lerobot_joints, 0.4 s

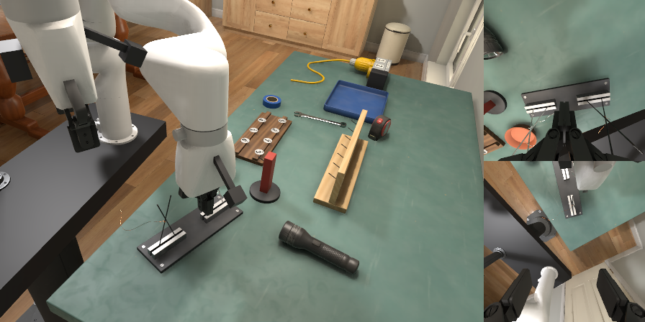R joints 46 -23 -13 110 -2 90 -17, 369 -142 321, -1 6 -100, 78 -62 -4, 89. L joints 55 22 -20 95 8 62 -3, 517 -29 120, 4 -2 -100, -59 -81 -1, 0. Camera 699 -476 601, -20 76 -62, 95 31 8
{"right_j1.pos": 46.3, "right_j2.pos": -22.5, "right_j3.pos": -12.8, "right_j4.pos": 110.2, "right_j5.pos": -2.0, "right_j6.pos": 90.4, "right_j7.pos": -17.0, "right_grip.pos": 100, "left_j1.pos": 55.2, "left_j2.pos": 21.7, "left_j3.pos": -19.9, "left_j4.pos": 95.1, "left_j5.pos": 7.6, "left_j6.pos": 62.1, "left_j7.pos": -2.6, "left_grip.pos": 0}

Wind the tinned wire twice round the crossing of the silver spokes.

{"right_j1.pos": 46.3, "right_j2.pos": -22.6, "right_j3.pos": -12.7, "right_j4.pos": 110.2, "right_j5.pos": -2.0, "right_j6.pos": 90.3, "right_j7.pos": -17.0, "right_grip.pos": 100, "left_j1.pos": 60.8, "left_j2.pos": -5.7, "left_j3.pos": -20.8, "left_j4.pos": 137.5, "left_j5.pos": -8.8, "left_j6.pos": 27.6, "left_j7.pos": 10.6, "left_grip.pos": 0}
